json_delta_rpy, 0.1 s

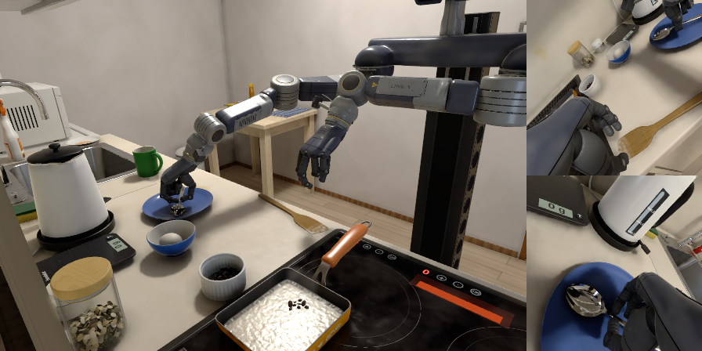R 728 -432 14, -2 -2 -100, 78 -62 -1, 0, tips 17 34 106, 19 53 107, 6 44 69, -10 41 61, -22 40 55. L 529 -100 108, 0 0 -100, -99 17 0, 32, tips 15 -23 124, 24 -70 126, 6 -70 125, -10 -40 66, -21 -39 59. Camera 1151 387 447, -63 -68 -38, -72 69 -6

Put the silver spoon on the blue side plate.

{"right": {"grip": 0.13, "thumb": {"thumb_x": 0.0, "thumb_y": -4.3, "thumb_z": -0.4}, "index": {"index_x": -0.7, "index_y": 6.2, "index_z": 0.3}, "middle": {"middle_x": 0.1, "middle_y": 0.0, "middle_z": 1.4}, "ring": {"ring_x": 0.0, "ring_y": -0.1, "ring_z": 1.4}, "little": {"little_x": -0.3, "little_y": 0.0, "little_z": 1.4}}}
